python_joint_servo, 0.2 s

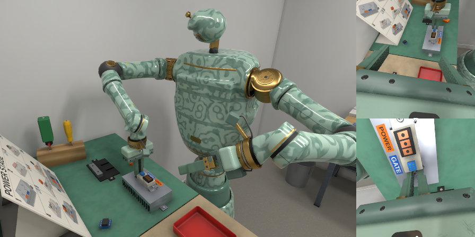R joints 101 17 -120 100 -111 72 -21, 435 -65 69, 0 0 -100, 99 -12 0, 10. L joints 51 66 -38 105 -82 75 -97, 482 235 266, 20 -82 -54, -94 -1 -33, 110. Torso joints 330. Base. Camera 853 474 572, -71 -59 -38, -65 76 4
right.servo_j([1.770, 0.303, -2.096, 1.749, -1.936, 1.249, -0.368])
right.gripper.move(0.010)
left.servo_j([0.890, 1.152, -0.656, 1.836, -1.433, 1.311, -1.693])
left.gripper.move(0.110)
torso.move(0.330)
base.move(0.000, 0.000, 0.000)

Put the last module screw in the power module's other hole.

right.servo_j([1.769, 0.302, -2.096, 1.746, -1.935, 1.249, -0.370])
right.gripper.move(0.020)
